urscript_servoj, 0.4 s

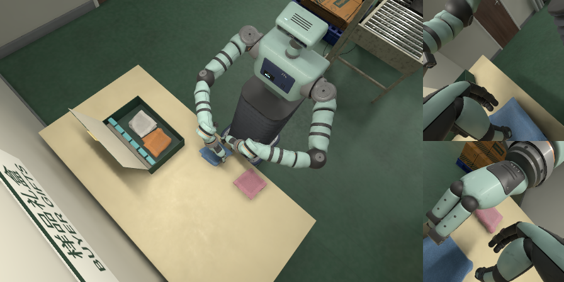R joints 82 21 -57 59 116 -82 -20, 561 48 124, 0 -8 -100, -1 100 -8, 38, tips 13 14 105, 18 65 106, 3 65 105. L joints 71 49 -62 97 119 -65 -20, 480 48 124, 0 -7 -100, 0 100 -7, 39, tips 13 -14 105, 17 -65 105, 4 -65 105. Torso joints 238. Base. Camera 950 259 1257, -34 -23 -91, -69 72 7
servoj([1.4264, 0.3634, -0.9997, 1.0219, 2.0248, -1.4365, -0.3510]) # right
rq_move(134) # right
set_thumb([0.013, 0.014, 0.105]) # right
set_index([0.018, 0.065, 0.106]) # right
set_middle([0.003, 0.065, 0.105]) # right
servoj([1.2464, 0.8601, -1.0867, 1.6928, 2.0771, -1.1310, -0.3408]) # left
rq_move(133) # left
set_thumb([0.013, -0.014, 0.105]) # left
set_index([0.017, -0.065, 0.105]) # left
set_middle([0.004, -0.065, 0.105]) # left
set_torso([0.238])
set_base([0.000, 0.000, 0.0000])

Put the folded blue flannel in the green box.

servoj([1.3986, 0.3289, -1.0026, 0.9777, 1.9923, -1.4051, -0.3954]) # right
set_index([0.018, 0.064, 0.106]) # right
set_middle([0.003, 0.064, 0.105]) # right
servoj([1.2041, 0.8428, -1.0914, 1.6707, 2.0474, -1.1099, -0.3808]) # left
rq_move(134) # left
set_index([0.017, -0.066, 0.105]) # left
set_middle([0.003, -0.065, 0.105]) # left
set_base([0.000, 0.000, -0.0001])
